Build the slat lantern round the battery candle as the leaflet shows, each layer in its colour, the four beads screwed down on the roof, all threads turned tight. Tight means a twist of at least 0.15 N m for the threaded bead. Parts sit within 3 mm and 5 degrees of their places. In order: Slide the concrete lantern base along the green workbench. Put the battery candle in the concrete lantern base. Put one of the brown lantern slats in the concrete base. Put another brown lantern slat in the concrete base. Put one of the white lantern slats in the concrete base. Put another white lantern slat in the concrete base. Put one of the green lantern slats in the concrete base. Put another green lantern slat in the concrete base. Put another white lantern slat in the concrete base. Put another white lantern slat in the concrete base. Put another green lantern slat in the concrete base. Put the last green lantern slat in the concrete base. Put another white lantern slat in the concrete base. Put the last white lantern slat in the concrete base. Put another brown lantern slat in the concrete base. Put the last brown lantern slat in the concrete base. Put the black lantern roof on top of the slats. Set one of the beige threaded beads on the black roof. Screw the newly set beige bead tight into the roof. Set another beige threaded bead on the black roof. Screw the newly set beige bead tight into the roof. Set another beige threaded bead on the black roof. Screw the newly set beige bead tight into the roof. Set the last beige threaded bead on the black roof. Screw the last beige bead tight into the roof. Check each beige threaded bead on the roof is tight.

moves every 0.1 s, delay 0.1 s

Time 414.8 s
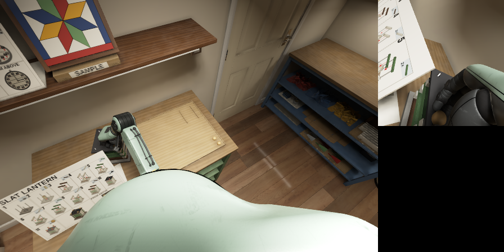C556 R403685339500600501401500516023t518536648i531578649m508578649r486550570e476656270

Rt500499500r500499502
hold
Rt501500501i500501501r500499509
Rt501503501i500497501
Rt501504500r500500506
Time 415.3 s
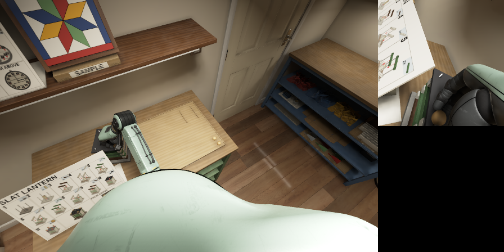C556 R403685339500600500401500516023t519536649i531578650m508579650r487548578e476656271

Rt500505500i500494500
Rt500505500i500493500
Rt500500499i500498499
R500500500t501508497i499495498m500496499r500500499
Rt502516494i498492496m499493497r500500496
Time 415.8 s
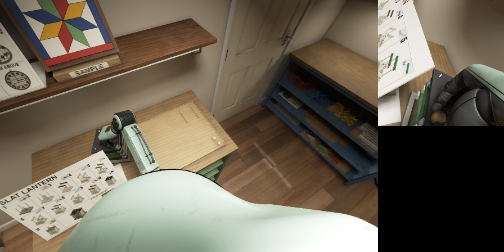C556 R403685339500600500401500516018t519539649i531574651m508579649r487549580e476656271

R500500500500501500500t503521493i498489496m499491497
R500500501500506500500r500500496
R500499501500512500500t502513496i499492498m500496499r500500497
R500500501500522500500t502514496r500500497
R500500501501531500500t502513496r500501497
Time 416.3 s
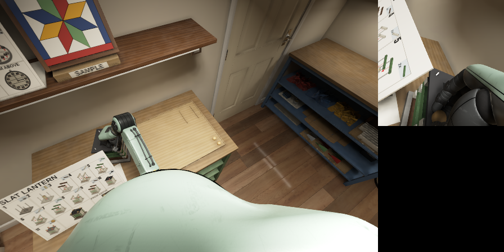C556 R403685339500600499406500535014t518541648i531573650m508576649r487549573e478658267

R500500501501534500500t503515495i498492497m500495498r500501497
R500500501501534500500t504517494i498491497m500494498r500501497
R500500502501534500500t504518494i498490497r500501497
R501500502500532500500t505519493m500493497
R501499502500521500500r500501498
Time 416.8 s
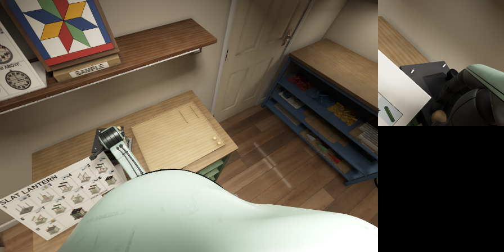C556 R403685339499600500441500581013t518542648i532573650m508575649r487550569e479660259

Ri497490496r500501499
hold
hold
Rt503511497i499494498m500497499
R500499501500498499500t500501500i500499500m500499500
